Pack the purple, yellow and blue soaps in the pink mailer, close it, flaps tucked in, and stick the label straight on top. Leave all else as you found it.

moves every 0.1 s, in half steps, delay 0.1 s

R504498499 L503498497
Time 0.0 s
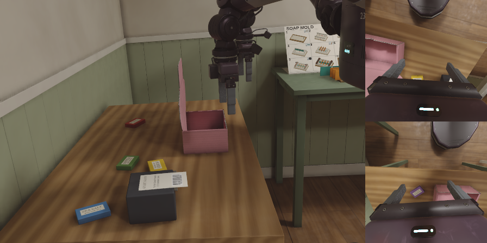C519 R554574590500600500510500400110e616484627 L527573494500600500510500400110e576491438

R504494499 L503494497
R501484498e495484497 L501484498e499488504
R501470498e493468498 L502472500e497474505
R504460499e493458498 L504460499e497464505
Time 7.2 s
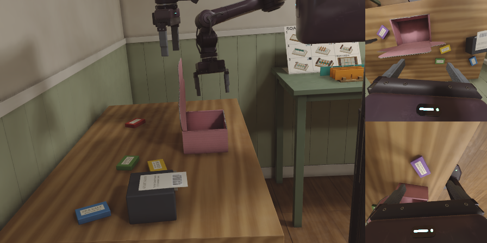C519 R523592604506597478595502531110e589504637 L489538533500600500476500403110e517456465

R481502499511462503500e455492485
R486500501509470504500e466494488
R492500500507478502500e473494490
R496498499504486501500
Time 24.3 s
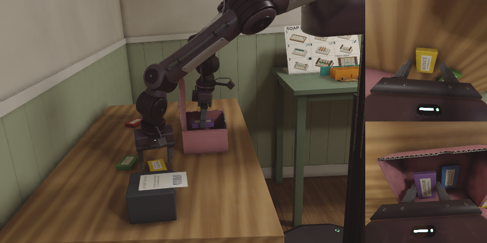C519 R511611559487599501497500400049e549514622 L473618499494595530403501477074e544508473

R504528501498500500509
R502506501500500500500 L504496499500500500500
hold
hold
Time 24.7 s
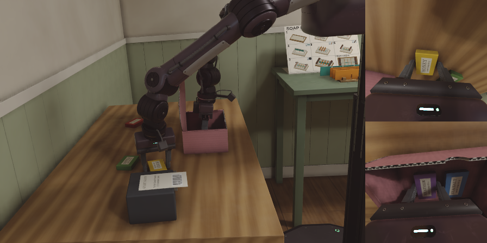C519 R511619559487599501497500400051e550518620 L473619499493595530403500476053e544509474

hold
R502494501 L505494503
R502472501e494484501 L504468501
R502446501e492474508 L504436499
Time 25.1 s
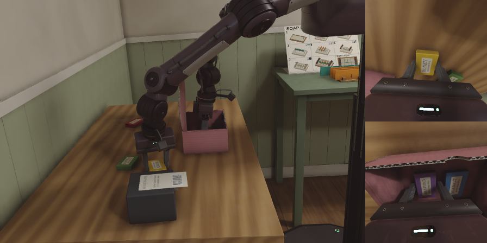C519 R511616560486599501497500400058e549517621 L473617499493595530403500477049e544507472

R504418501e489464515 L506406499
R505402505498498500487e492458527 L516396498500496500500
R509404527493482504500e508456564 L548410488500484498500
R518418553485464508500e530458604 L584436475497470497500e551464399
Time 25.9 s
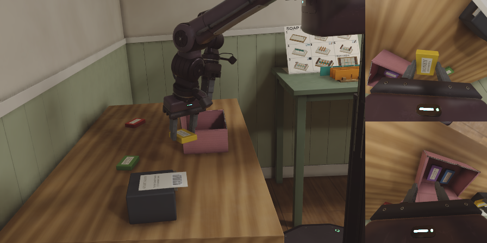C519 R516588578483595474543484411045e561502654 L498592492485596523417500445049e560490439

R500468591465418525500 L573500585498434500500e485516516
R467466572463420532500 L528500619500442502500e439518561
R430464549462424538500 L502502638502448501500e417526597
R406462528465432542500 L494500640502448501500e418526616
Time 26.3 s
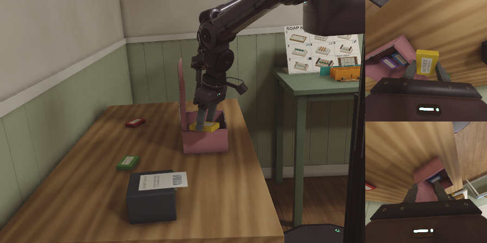C519 R513581596490581442589481458045e582497671 L510592513476596513451499413049e559493441

R415464513470446536500 L495498637503450503500e428528632
R443472504478462526500 L500498632501452506500e442530638
R473480499488480517500 L504496608501460504500e463528623
R493490498 L505494577502470501500e481518596
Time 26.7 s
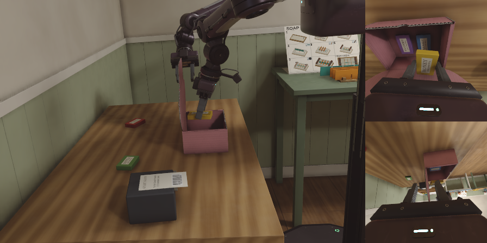C519 R496575599498565424600499496045e571497664 L508593543470595504485499401049e543499468

L504496542502482501500
L503498514
hold
hold
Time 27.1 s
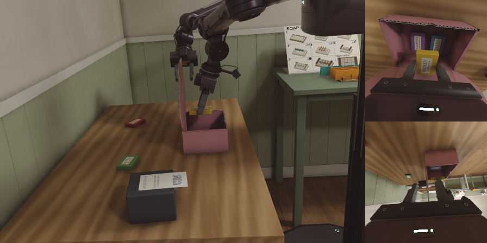C519 R496574599497564423600500496045e570497663 L509592551469595501497500400049e541501481

L501498498
hold
hold
R505498497 L501498498
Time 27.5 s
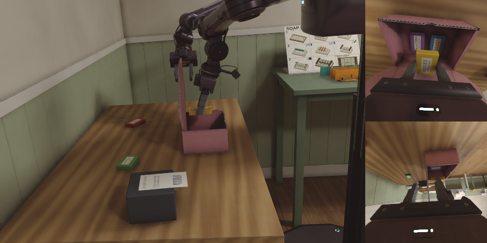C519 R496574599497564423600500496045e570497663 L509592551470595501497500400049e541501481

hold
R503498497500498500500 L501498496
hold
hold
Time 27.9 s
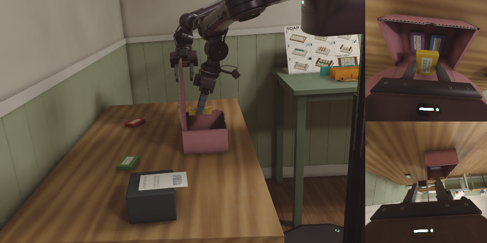C519 R496574599498564423600500497045e570497663 L508592551470595501497500400049e541501481

L503524497
L505552497
L503574497
L501582498e508538516
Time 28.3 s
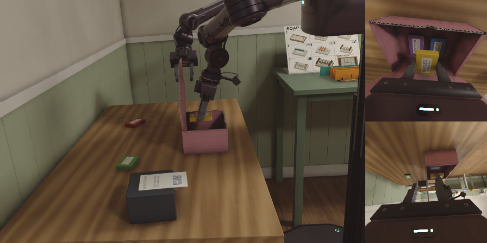C519 R496574599498564423600500497045e570497663 L509600551470595501496500400049e541504481

L503568497e506530517
L503546497500500502510
L503524497500500502509
hold
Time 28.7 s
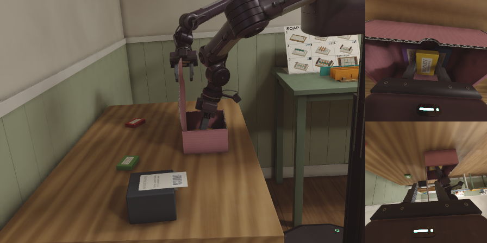C519 R496574599498564423600500497045e570497663 L509614550469595501497500400049e543511484

hold
L501498498
hold
L501494498
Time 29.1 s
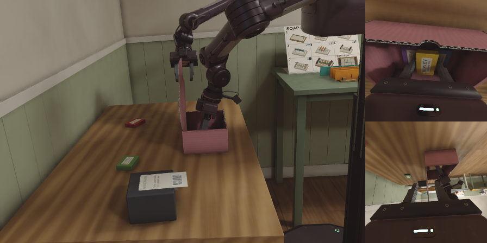C519 R496574599498564423600500497045e570497663 L509614550469595501497500400058e543512484

L502472500
L501446498
L502420493502502500500e491458482
L504406484502508500487
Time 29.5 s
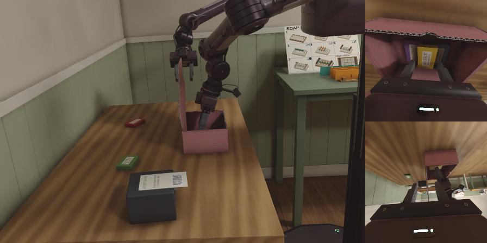C519 R496574599498564423600500497045e570497663 L509606550469595501496500400058e542509483

L509418452507528502500
L518442417514550505500e537450353
L523462395518564506500e567450333
L528474390520568505500e594464342
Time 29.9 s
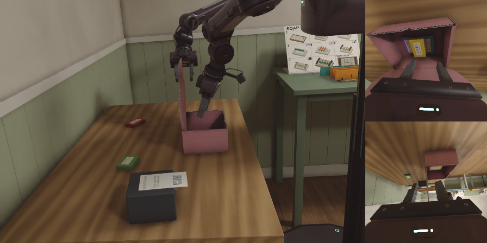C519 R496574599498564423600500497045e570497663 L512589535469593520463508407045e550495453

L526478390522572507500e615476358
L520474390525576510500e618480388
L496470402529580515500e592480430
L463464419532584521500
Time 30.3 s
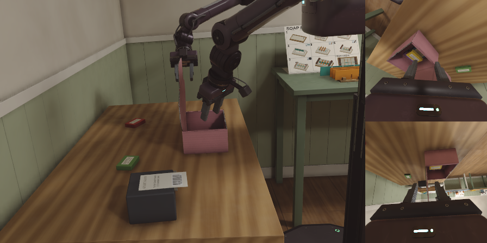C519 R496574598498564423600500497045e570497663 L515584511483584551418517445045e574490428

L427460446533578527500
L405460476532568529500
L416468494527552524500
L440476501518534516500
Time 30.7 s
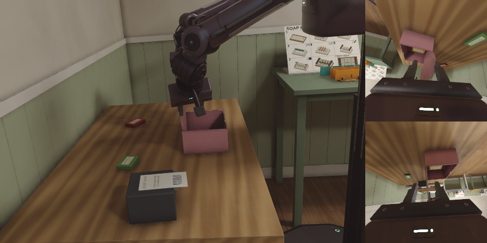C519 R496574598498564424600500497045e570497663 L499576503498569572401506492045e569489432

L473484501511516510500
L496490501
L504496499500500502500
hold
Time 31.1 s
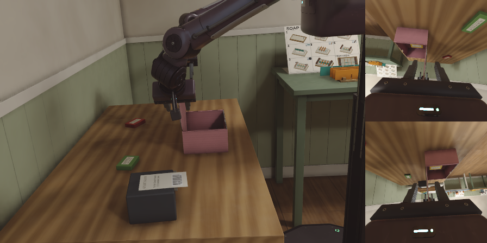C519 R496574598498564423600500497045e570497663 L493574503503564577400500503045e563490437

R500502498500500500483 L500502502500500500483
R501512487 L501512514
R501522473 L503522528
R503528462500502500500 L505528538
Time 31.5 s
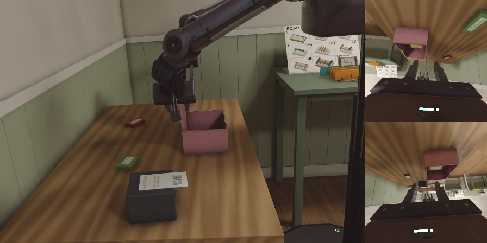C519 R496577595498564423600500497039e569499662 L493577506503564577400500504028e561491439

R504530458 L504530542
R502530460 L504530540
R501526465500500500472 L505528536500500500472
R503516479 L503516522
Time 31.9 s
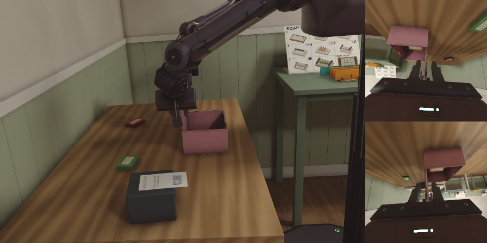C519 R496583588497564423600500496021e567502660 L493583514503564577400500504021e559495442

hold
hold
R506500499500502500500 L504498501
R510500498500516500500 L509500502500486500500
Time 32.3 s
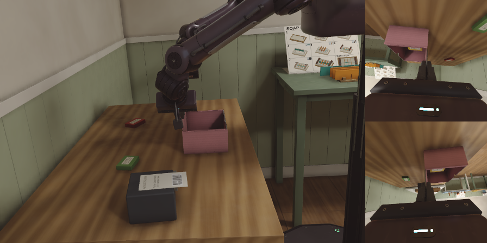C519 R496584586497564423600500496002e567504659 L493584516503564577400500504002e558497443

R516500496500534500500 L515500502500466500500e536508462
R521500493500546502500 L522500505500452500500e552508452
R522500490500554500500 L522500507500446500500
R522500488500558500500 L523498511500442500500
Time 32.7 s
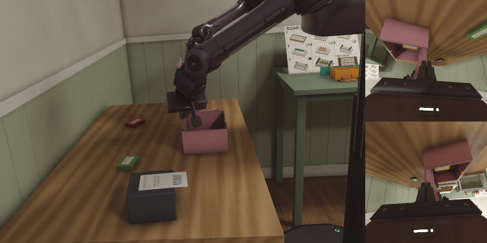C519 R499584585476565428595500469002e576506666 L496584516482565574403500476002e566497435

R519500487500558500500 L521498511502442500500
R517500485500558500500e525508510 L520498514502442500500
R516500483500556500500 L517498516502442500500
R516500482500556500500 L517498516502444500500e497514505
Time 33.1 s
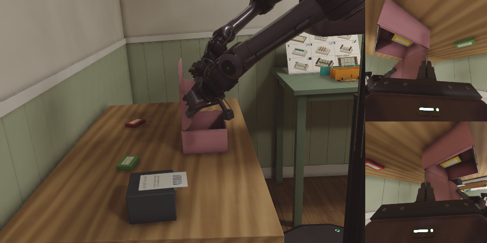C519 R503584583446564446572501430002e588508671 L500584518451564559423499436002e577500428

R514500480498556500500 L515498517502444500500
R511502479499556502500 L513500519500444502500
R511502479500554506500 L514502521501446506500
R512504481499546511500 L515502519504454509500
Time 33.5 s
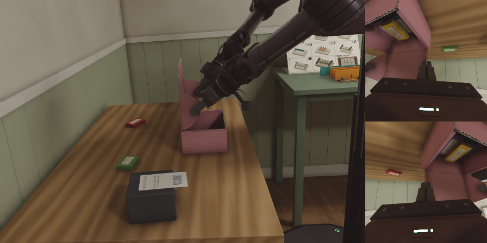C519 R506584579426563478530501405002e585518666 L503584523427563528463499407002e573508433

R513504484497536513500e462540456 L514504515505464511500e463538542
R513506486497532513500e444526448 L514504513505470513500e452526553
R512508489498526515500 L511506512503476514500e447520561
R511508493498514515500 L510506508504486516500
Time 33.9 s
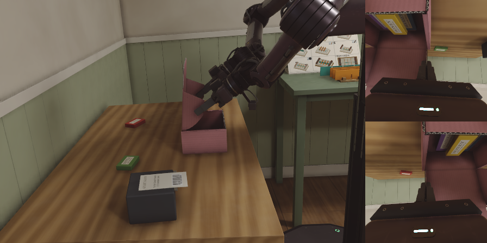C519 R508585576417556495506501400002e578523658 L506585525418556511486499401002e566514440

R509508496500506516500 L511508503504494516500
R512508497500504515500e482526461 L511506503502496516500
R512508497500504515500e495534464 L511506503501494514500
R511508495500506515500e510542467 L513506511503496514500e505550538
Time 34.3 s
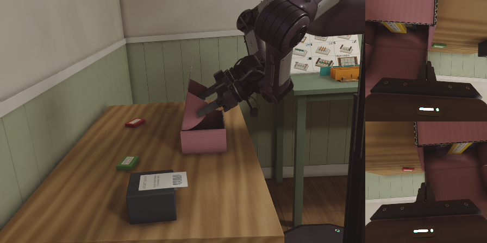C519 R509587575410544501500501400002e569530646 L507587526411544506493499400002e554517457

R511508495500506515500e531552474 L513506509504496516500e560594499
R515510494500502523500e561568481 L515510502503498522500e598614481
R517516496501498531500e584574483 L518514498501502531500e612604484
R516514498502498526500e571554486 L517512496501502527500e587568495
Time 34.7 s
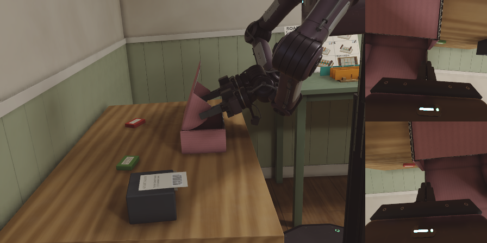C519 R511590575404528503497500400002e582544641 L509590526404529505495500400002e572539457

R510506500501498514500e533524492 L510506498500502515500e539530500
Re508506498
hold
hold
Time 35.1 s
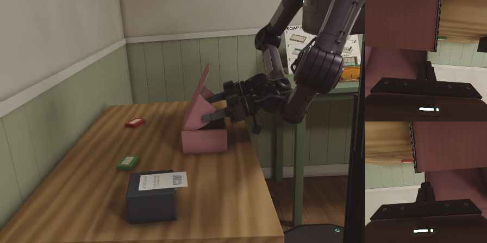C519 R512591575403523502498501400002e586547640 L510591526403523505494499400002e577543457

hold
hold
L504498501
R502500500
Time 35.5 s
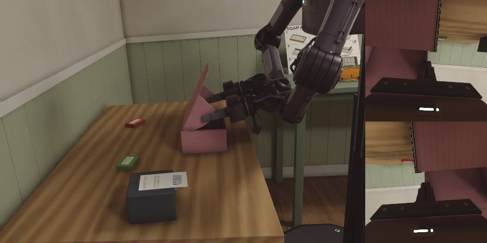C519 R512591575403523502498501400002e586547640 L510591526403523505494499400002e577543457

hold
hold
L502498501502500500520
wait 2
L502498501500500502500
hold
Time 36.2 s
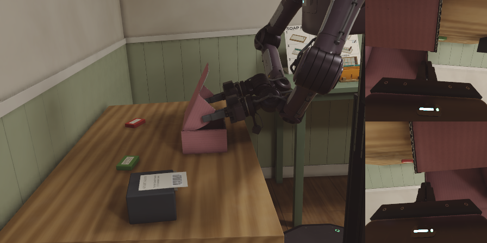C519 R512591575403523502498501400002e586547640 L510591526403523505494499400019e577543457

hold
L508498498
R502500501502498501500 L530492497e536514487
R503500503505494503500e511498512 L550484494500504498528e563516470
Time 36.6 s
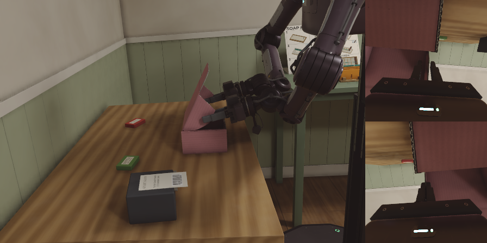C519 R512591575403523502498501400002e586546640 L512590526403522505494499400022e581545456

R505500503505492503500 L548468484495522489500e540462420
R505500503503494503500e511498512 L535450477488542478500e504390377
R502500500503496503500 L520448472488548476500e499354372
R500502500 L510456473490544476500e517352395
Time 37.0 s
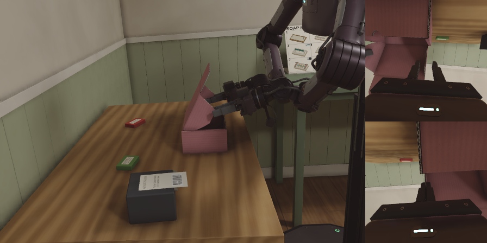C519 R513591576402521498503504400002e589546643 L521582523409534524473496404046e586527434

R500500502500498502500 L505460478490542478500
L505458480488544478500
L499456482483546482500
R502500501 L496454483480548484500
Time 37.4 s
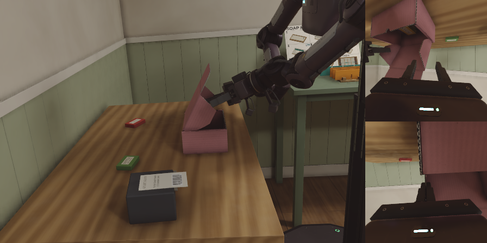C519 R513591575402521497504504400002e588546643 L521573518427550547443495418050e596500420

L490450486476548487500
L472442495465554499500
L452432506453562512500
L440424517450564523500
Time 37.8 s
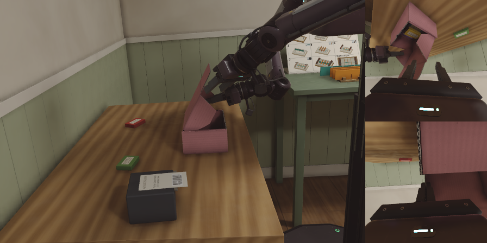C519 R513591575402521497503504400002e588546643 L517562516451565558416482449050e594494420

L439426528451562527500
L453444559459550525500e389484551
L470466592471534517500e385484566
L489490614484518508500e391492577
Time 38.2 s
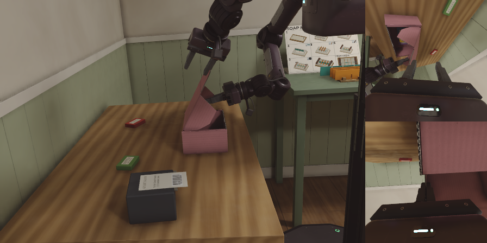C519 R513591575402521497503504400002e589546643 L505549526462576553410457497050e572491430

L507508618e409502574
L526528588
L541544549
L548554517
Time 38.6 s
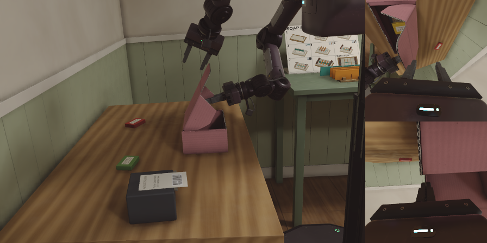C519 R513591575402521497504504400002e588546643 L508553547463578551411455504050e558493442

L545560499
L529576493500500500500
L508574490
L485562491
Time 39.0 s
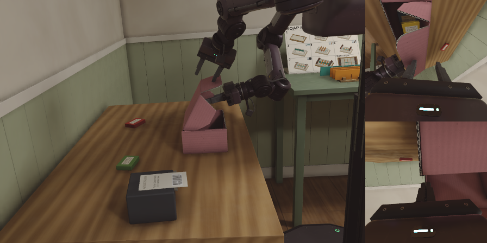C519 R513591576402520498503504400002e589546643 L515564548463577552411455504050e560499440

L471552493
L466544494e491514515
L470538495498500500463e489508515
L481522497
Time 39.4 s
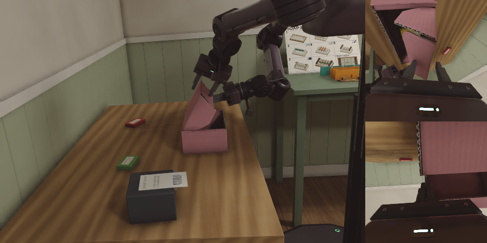C519 R513591576402520498503504400002e589546643 L510575548463577552411455504050e560503442

L491506498
hold
hold
hold
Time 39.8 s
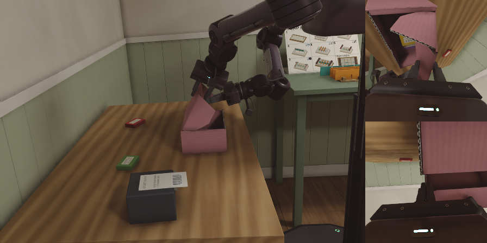C519 R512591576402521498503504400002e589546643 L508578547463578551411455504020e559504443

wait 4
R504500501500498502520
hold
hold
hold
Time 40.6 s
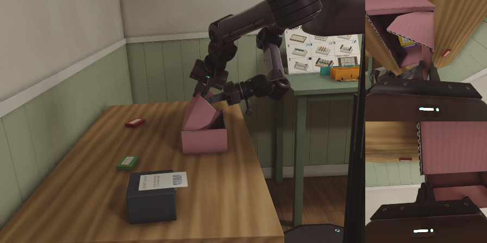C519 R513591575402521497504504400008e589546643 L508578547463577551411455504014e559504443

R500498502500500500500
hold
R518494499e515506502
R548488500e543514508
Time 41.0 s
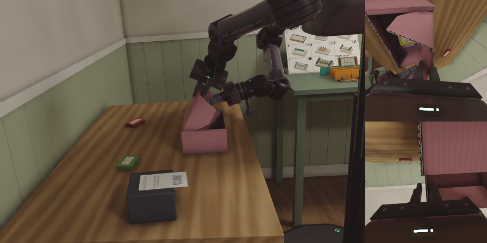C519 R513591576402521497504504400022e589546643 L507578547463577551411455504014e559504443

R567480514501494496500e563496538
R570472534502482485500e567454586
R549470547502470477478e544404617 L508504500500500508500
R518474549501464473500 L515510500501500518500
